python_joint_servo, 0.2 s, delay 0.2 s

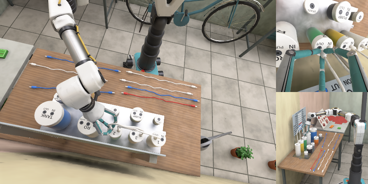R joints 96 60 -99 83 106 -63 -31, 697 -383 202, 28 34 -90, 58 69 44, 10, tips 0 -10 198, 9 6 198, -11 7 199. Torso joints 368. Base. Camera 808 -358 909, -36 17 -92, 13 98 13
arm.servo_j([1.680, 1.048, -1.723, 1.443, 1.845, -1.097, -0.542])
arm.gripper.move(0.010)
arm.move_thumb(0.000, -0.010, 0.198)
arm.move_index(0.009, 0.006, 0.198)
arm.move_middle(-0.011, 0.007, 0.199)
torso.move(0.368)
base.move(0.000, 0.000, 0.000)

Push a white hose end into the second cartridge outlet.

arm.servo_j([1.679, 1.040, -1.736, 1.460, 1.806, -1.089, -0.513])
arm.gripper.move(0.000)
arm.move_thumb(0.000, -0.002, 0.195)
arm.move_index(-0.006, 0.003, 0.193)
arm.move_middle(0.006, -0.001, 0.192)
